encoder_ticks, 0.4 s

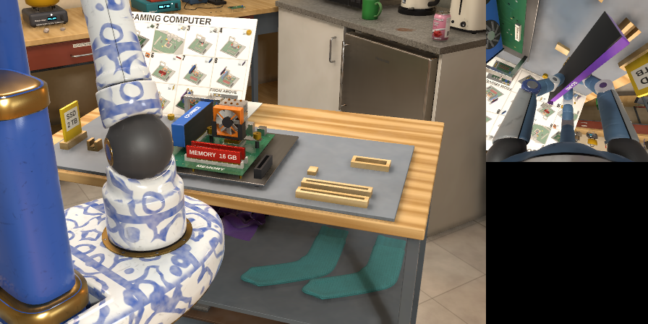R joints -68 28 -13 93 -7 43 -49, 387 448 134, 31 13 -94, -37 93 1, 17, tips 0 -13 148, 15 11 149, -15 11 149. Torso joints 568. Base. Camera -520 -762 638, 67 61 -43, 67 -74 -2
1271,2371,1903,3111,1965,2536,1487,17,0,-13,148,15,11,149,-15,11,149,568,0,0,2048

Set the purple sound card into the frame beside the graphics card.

1366,2316,1889,3173,2001,2512,1353,2,0,-4,144,11,5,147,-12,5,147,568,0,0,2048
